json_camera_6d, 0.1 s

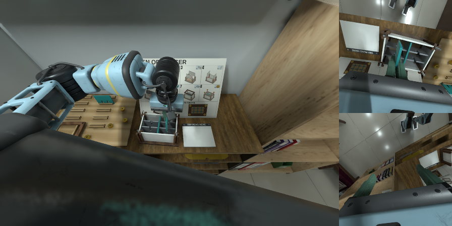R 366 64 180, 0 60 80, -97 -21 15, 110. L -9 21 483, 0 60 80, -100 -6 5, 4. Base. Head 15 53. Camera 542, 0 -60 -80
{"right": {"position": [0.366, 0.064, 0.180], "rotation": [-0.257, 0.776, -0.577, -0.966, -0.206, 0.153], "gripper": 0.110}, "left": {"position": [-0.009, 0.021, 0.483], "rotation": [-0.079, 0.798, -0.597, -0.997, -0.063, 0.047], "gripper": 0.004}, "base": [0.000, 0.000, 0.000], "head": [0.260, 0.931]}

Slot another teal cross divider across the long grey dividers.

{"right": {"position": [0.366, 0.064, 0.180], "rotation": [-0.257, 0.776, -0.577, -0.967, -0.206, 0.153], "gripper": 0.110}, "left": {"position": [-0.009, 0.022, 0.484], "rotation": [-0.078, 0.798, -0.597, -0.997, -0.063, 0.047], "gripper": 0.000}, "base": [0.000, 0.000, 0.000], "head": [0.259, 0.931]}
